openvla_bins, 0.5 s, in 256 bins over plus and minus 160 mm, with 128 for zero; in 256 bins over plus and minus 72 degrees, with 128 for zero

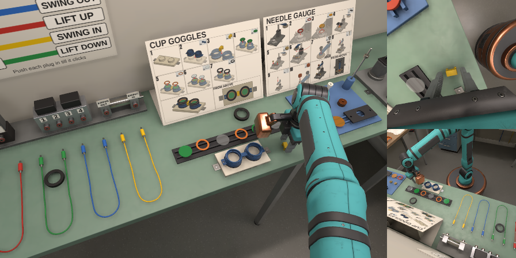R 322 50 967, -3 60 80, 11 80 -59, 42. Camera 821, 3 -60 -80

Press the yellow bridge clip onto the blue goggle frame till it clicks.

128 129 129 128 128 128 97
